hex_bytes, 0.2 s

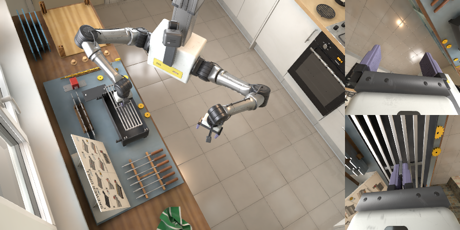R -64 1443 838, 0 100 0, 89 0 46, 6. L 387 1257 608, 0 100 0, -89 0 46, 94. Base. Camera 2454, 14 87 47, 99 -16 0

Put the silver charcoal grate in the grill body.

70A80B85F800800800FFF800800800800800800000800800800
